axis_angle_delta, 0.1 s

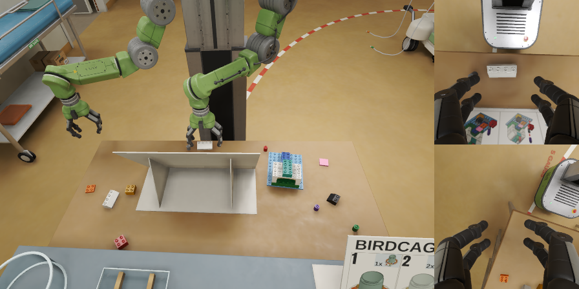R 270 -523 90, 0 0 -100, -34 94 0, 62, tips 19 -39 146, 18 39 147, -18 39 147, -18 -38 147. L 301 -30 61, 0 0 -100, -1 100 0, 93, tips 18 55 147, 18 -54 147, -18 -55 147, -18 54 147. Base. Camera 1011 117 802, -68 -10 -73, -7 100 -7

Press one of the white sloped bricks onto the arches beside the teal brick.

right position: 0.0 0.0 0.0; rotation: 0.48 -0.88 0.00 0.1; gripper: 6.2; index: 0.0 0.0 0.0; middle: 0.0 0.0 0.0; ring: 0.0 0.0 0.0
left position: -0.2 -1.0 -0.9; rotation: 0.03 0.06 1.00 2.4; gripper: 9.3; thumb: 0.0 0.0 0.0; index: 0.0 0.0 0.0; middle: 0.0 0.0 0.0; ring: 0.0 0.0 0.0
